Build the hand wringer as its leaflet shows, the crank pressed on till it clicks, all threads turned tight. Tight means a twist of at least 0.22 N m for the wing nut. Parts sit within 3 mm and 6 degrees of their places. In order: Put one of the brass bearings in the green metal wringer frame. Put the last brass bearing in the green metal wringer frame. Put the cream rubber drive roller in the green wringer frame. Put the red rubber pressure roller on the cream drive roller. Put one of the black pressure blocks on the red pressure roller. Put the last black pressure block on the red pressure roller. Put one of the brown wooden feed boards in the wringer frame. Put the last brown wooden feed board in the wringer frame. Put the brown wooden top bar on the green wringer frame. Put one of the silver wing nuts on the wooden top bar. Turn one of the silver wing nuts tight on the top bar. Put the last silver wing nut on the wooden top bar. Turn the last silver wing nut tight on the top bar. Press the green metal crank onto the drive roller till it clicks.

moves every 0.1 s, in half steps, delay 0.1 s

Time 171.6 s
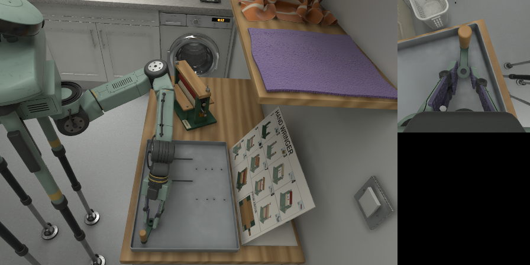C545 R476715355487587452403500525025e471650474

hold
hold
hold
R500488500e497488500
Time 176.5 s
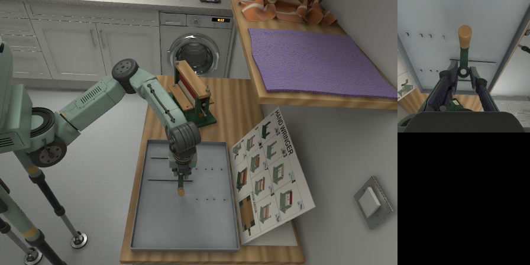C545 R502690394495595530401499487024e449634446

R548498610537484505500e510488481
R549498612538486506500e511484474
R549498612536486508500e517490468
R548496608535486509500e524506470
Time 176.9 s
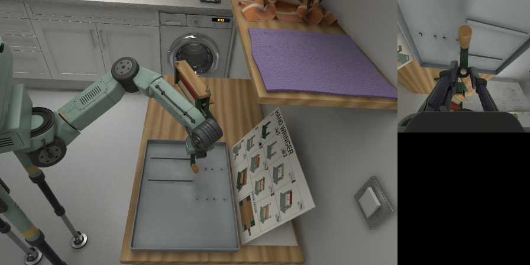C545 R511690415487585551403499476024e451632443

R550496611538484509500e532516466
R550500611536486511500e536518460
R548504608535488512500e539524454
R544508603533488510500e542536454
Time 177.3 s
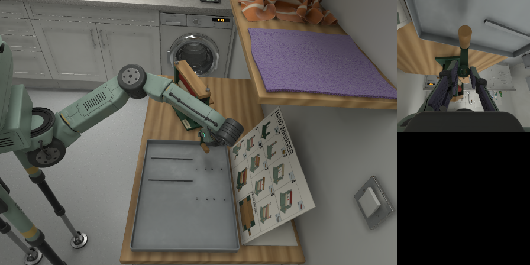C545 R523690441471566570407499463024e460636433

R534516580526492509500e534542467
R519522558518496505500
R503526543511498503500
R494528538
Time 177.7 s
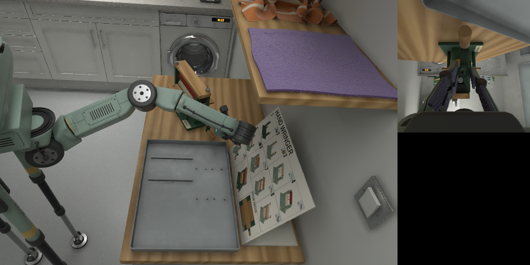C545 R528693456463552577410500456024e465643428

R490522533
R490514525
R495506512
hold
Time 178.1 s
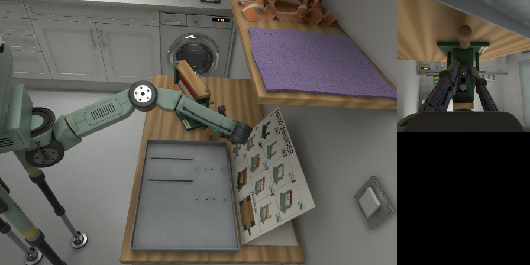C545 R527698464462550578410500456024e464645432

R500498500
hold
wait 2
R499500501501500499500
R498500504503500497500
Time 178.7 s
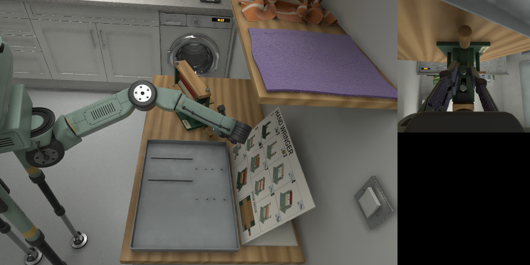C545 R526698464462550578410500456024e463645433

R498498507503500497500
R495498507502500496500
R494498508502500496500
R495500510
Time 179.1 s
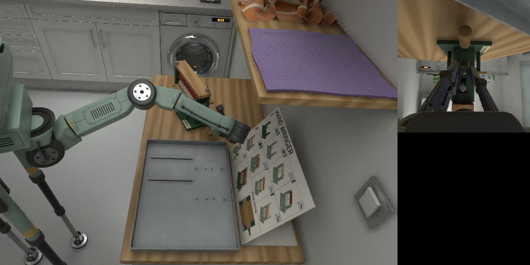C545 R526698465464550579410503456024e462644434

R495500510
R495500510
R495498510
R495498510
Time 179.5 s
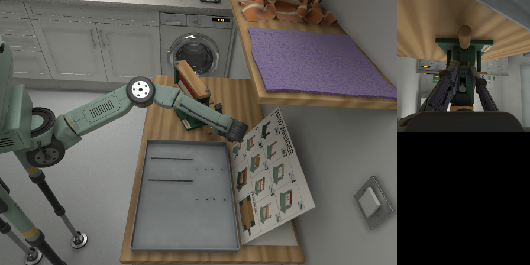C545 R525698468464550579410503456024e461644436

R497498511
R497498511
R494498511
R494498511501502499500
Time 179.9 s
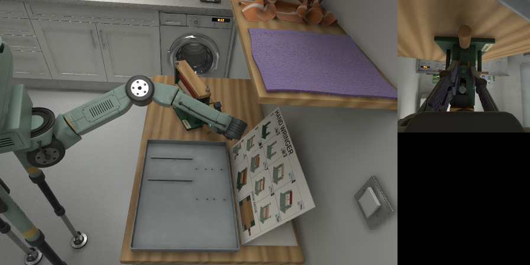C545 R524698469464550578410503456024e460643437

R494498511
R497498511
R497498511
hold
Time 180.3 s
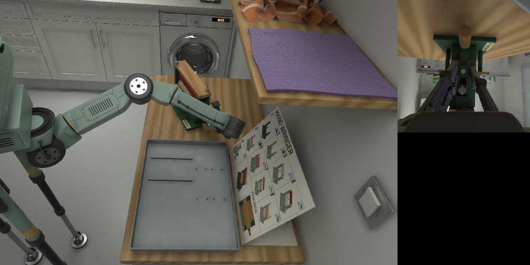C545 R523698471465550579410504457024e459643438

hold
R498498507
R498498504
R500498503
R501498499
R503498497e503496492
R503498495
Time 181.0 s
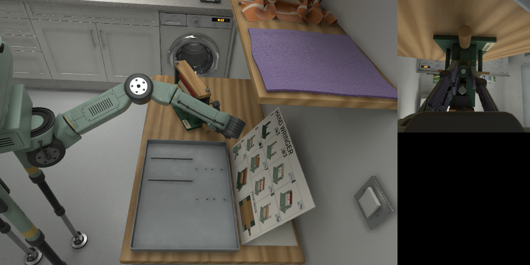C545 R523698471465550579410504457024e459643439

hold
hold
R500500500
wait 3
R501500499500500500521
hold
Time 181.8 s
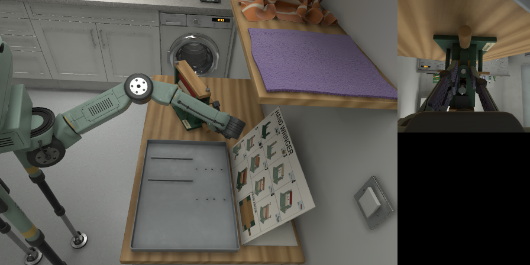C545 R523698471465550579410504457024e459642438

hold
hold
hold
hold
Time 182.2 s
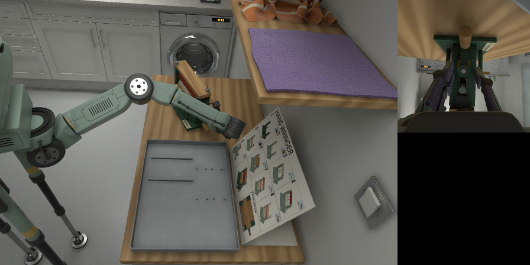C545 R523698471465550579410504457045e459642438

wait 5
R499500501
hold
hold
hold
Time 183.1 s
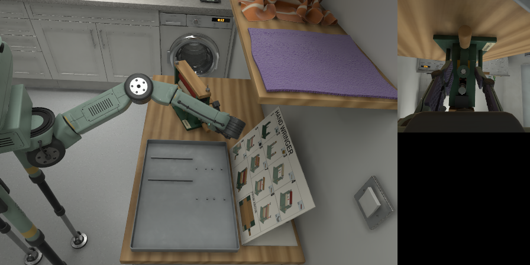C545 R523698471465550579410504457045e459642438

R506492486
R513486472
R518478463
R519470461500500500540
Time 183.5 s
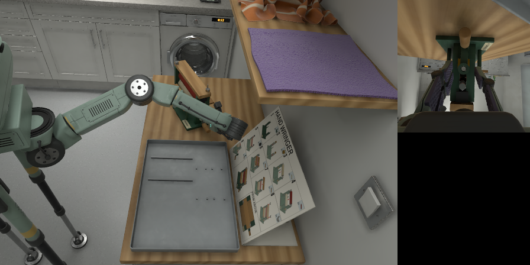C545 R525696467465550579410504457045e460642436

R519456459500500500540
R517446458500500500540e512478460
R518440460500500500540e510470451
R518440463500500500540e510470448
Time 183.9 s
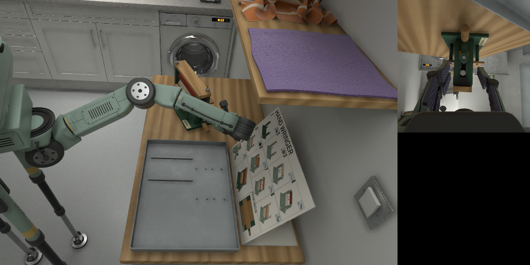C545 R530684457465550579410504457065e464638426

R512452471500500500540e509478459
R508468482500500500540e504486472
R505486493500500500538
hold
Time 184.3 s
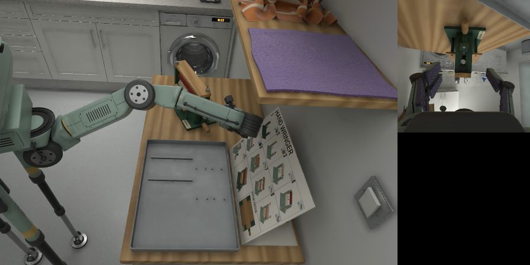C545 R531676453465551579410504457095e465635420

R500500500
hold
hold
hold
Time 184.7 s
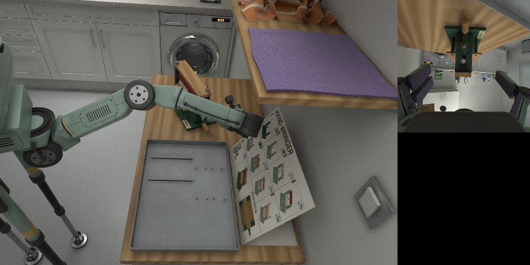C545 R532676452465550579410504457120e465635420

hold
hold
hold
hold
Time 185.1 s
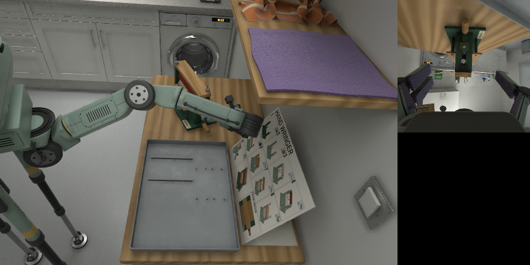C545 R532676452465550579410504457120e465635420

hold
hold
hold
hold
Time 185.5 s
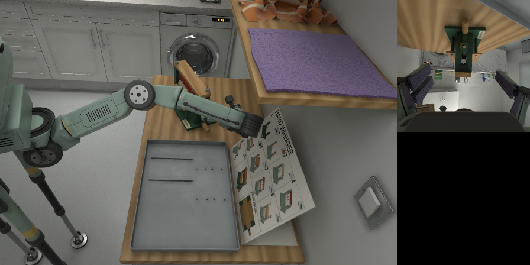C545 R532676452465550579410504457120e465635420

done
